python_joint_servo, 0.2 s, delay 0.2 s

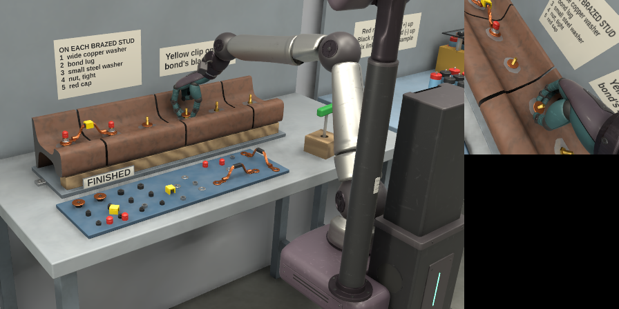R joints 24 37 38 69 -7 47 -25, 681 58 906, -1 0 -100, 87 50 -1, 24, tips 15 28 124, 24 67 125, 6 67 125, -10 42 60, -22 40 54. Torso joints 471. Base. Camera -711 1003 1539, 71 -57 -41, -61 -79 4
arm.servo_j([0.412, 0.637, 0.663, 1.207, -0.122, 0.817, -0.433])
arm.gripper.move(0.024)
arm.move_thumb(0.015, 0.028, 0.124)
arm.move_index(0.024, 0.067, 0.125)
arm.move_middle(0.006, 0.067, 0.125)
arm.move_ring(-0.010, 0.042, 0.060)
arm.move_little(-0.022, 0.040, 0.054)
torso.move(0.471)
base.move(0.000, 0.000, 0.000)

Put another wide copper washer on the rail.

arm.gripper.move(0.031)
arm.move_thumb(0.015, 0.023, 0.124)
arm.move_index(0.024, 0.071, 0.126)
arm.move_middle(0.006, 0.072, 0.125)
arm.move_ring(-0.010, 0.041, 0.061)
arm.move_little(-0.021, 0.040, 0.054)
